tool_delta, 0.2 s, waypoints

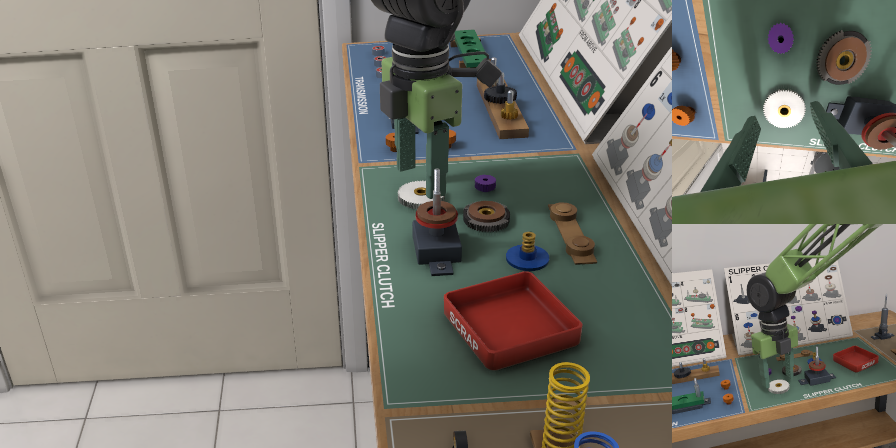R 75 504 904, 0 100 0, 39 0 -92, 67. Camera 534, -3 53 85, 100 6 0

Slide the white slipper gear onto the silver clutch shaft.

R500500509
